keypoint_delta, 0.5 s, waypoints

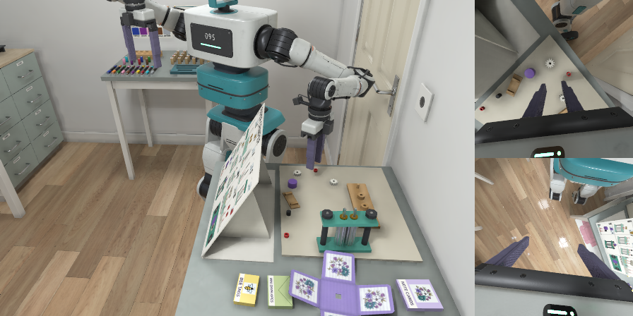R -329 373 1200, 0 100 0, 76 0 -65, 128. L 234 659 973, 0 100 0, 62 0 78, 40. Base. Camera 1539, -2 55 84, 100 3 0

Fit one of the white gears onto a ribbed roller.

R500500500 L500500500500500500500500500 B470501459
